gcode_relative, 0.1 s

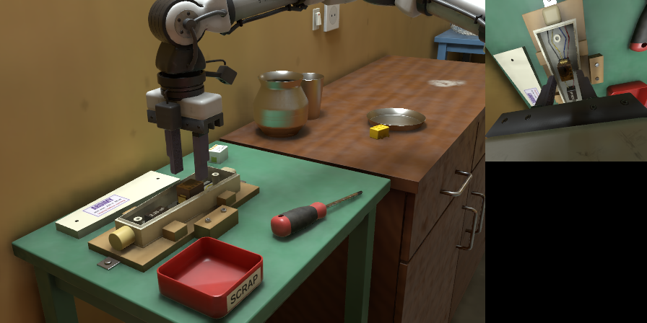R 747 213 857, 0 0 -100, -100 0 0, 40. Base. Camera 243 770 1179, 54 -75 -39, -82 -57 -3

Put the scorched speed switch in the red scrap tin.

G91 G1 X0.0 Y0.0 Z-2.7
